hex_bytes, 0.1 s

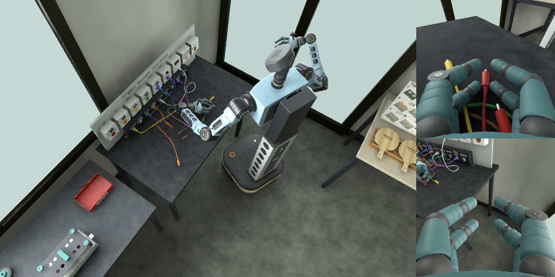R 519 1478 1477, -90 42 10, 11 0 99, 22, tips 19 -19 131, 19 19 131, -19 19 131, -19 -19 131. L 62 1705 1126, 89 30 33, 34 0 -94, 10, tips 19 15 130, 19 -12 130, -19 -14 130, -19 14 130. Base. Camera 1731, 2 89 45, 100 -3 0

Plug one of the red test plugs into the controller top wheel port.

800800800800800800CD38008008008008008008008008008008008007FE7FC7FC800800800D928008008008008008008007F1810800810810800800800
